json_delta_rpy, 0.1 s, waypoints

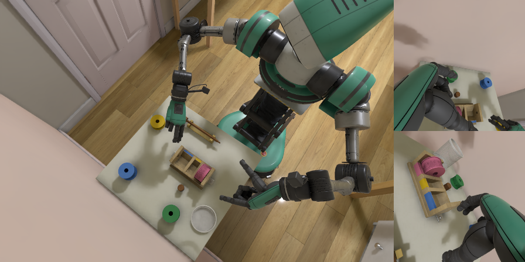R 544 -207 997, 37 -2 -93, 67 70 25, 82, tips 15 -1 124, 24 95 125, 7 95 125, -10 40 66, -22 39 59. L 593 100 1216, 2 -88 -48, -94 -18 30, 72, tips 15 12 123, 16 -105 124, 6 -44 75, -10 -40 66, -22 -39 60. Camera 738 100 1885, -26 -25 -93, -68 73 -1

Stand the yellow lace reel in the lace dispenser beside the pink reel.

{"right": {"position": {"x": -13.0, "y": -57.3, "z": -3.8}, "rotation": {"roll": -14.5, "pitch": -8.2, "yaw": 7.6}, "grip": 0.86, "thumb": {"thumb_x": -0.7, "thumb_y": 0.1, "thumb_z": 0.0}, "index": {"index_x": -0.1, "index_y": -0.6, "index_z": 0.0}, "middle": {"middle_x": 0.0, "middle_y": -0.1, "middle_z": 0.0}, "ring": {"ring_x": 0.0, "ring_y": -0.1, "ring_z": 0.0}, "little": {"little_x": 0.5, "little_y": 0.2, "little_z": -0.8}}, "left": {"position": {"x": 0.0, "y": 0.4, "z": -0.3}, "rotation": {"roll": 0.0, "pitch": 0.0, "yaw": 0.1}, "thumb": {"thumb_x": -0.1, "thumb_y": -0.3, "thumb_z": 0.1}, "index": {"index_x": 0.8, "index_y": -0.3, "index_z": 0.4}, "middle": {"middle_x": 0.0, "middle_y": 0.0, "middle_z": -0.1}, "ring": {"ring_x": 0.0, "ring_y": 0.0, "ring_z": -0.1}, "little": {"little_x": 0.1, "little_y": 0.0, "little_z": -0.1}}}
